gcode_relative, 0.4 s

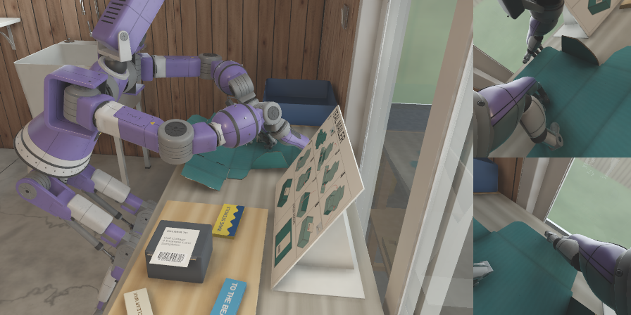R 720 -60 10, 1 12 -99, 99 14 2, 0, tips 65 96 80, 23 82 105, 4 84 111, -13 79 106. L 590 44 7, -13 4 -99, -93 34 13, 28, tips 16 -16 107, 16 -75 106, 6 -44 74, -10 -40 66. Base. Camera 650 -1244 646, -9 88 -47, 99 11 1

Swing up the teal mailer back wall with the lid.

T1 G91 G1 X-14.8 Y0.2 Z14.4 A-1.7 B0.8 C-0.2 S0.0
T1 M100 (index) 0.1 -1.0 -1.0
T2 G91 G1 X-7.1 Y3.0 Z-15.2 A0.0 B0.0 C0.0 S30.9
T2 M100 (index) 0.2 -2.5 0.7
